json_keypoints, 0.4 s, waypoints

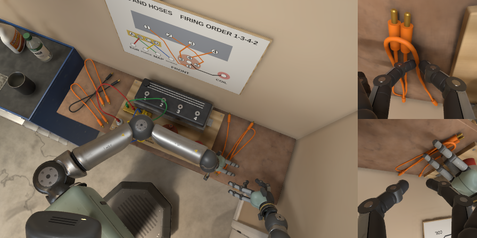R 624 -283 161, 38 55 -74, -82 58 0, 26, tips 0 -23 145, 23 102 129, 0 21 147, -23 102 129. L 616 -113 27, 38 -8 -92, -19 97 -16, 2, tips 0 11 146, 23 -96 134, 0 -9 148, -23 -91 139. Base. Camera 349 -110 1309, 20 22 -96, 73 -68 0
{"right": {"points": [577.7, -348.6, 250.9, 642.5, -296.3, 161.4, 604.6, -269.6, 161.6], "thumb": [0.0, -22.8, 145.0], "index": [23.0, 102.4, 128.9], "middle": [0.0, 21.3, 146.6], "ring": [-23.0, 102.3, 128.9]}, "left": {"points": [571.0, -103.8, 138.0, 614.0, -102.5, 25.4, 618.2, -124.2, 29.0], "thumb": [0.0, 11.0, 146.4], "index": [23.0, -96.2, 134.5], "middle": [0.0, -9.0, 148.1], "ring": [-23.0, -91.1, 138.5]}, "base": [0.0, 0.0, 0.000]}

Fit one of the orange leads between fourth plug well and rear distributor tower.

{"right": {"points": [577.7, -349.5, 251.0, 642.4, -297.1, 161.5, 604.7, -270.5, 161.7], "thumb": [0.0, -22.9, 145.0], "index": [23.0, 102.2, 129.2], "middle": [0.0, 21.1, 146.6], "ring": [-23.0, 102.4, 128.8]}, "left": {"points": [578.0, -97.9, 164.9, 622.4, -99.2, 53.0, 624.8, -118.8, 55.9], "thumb": [0.0, -13.6, 132.7], "index": [23.0, -86.6, 141.4], "middle": [0.0, 25.8, 126.3], "ring": [-23.0, -89.1, 139.3]}, "base": [0.1, -0.1, 0.000]}
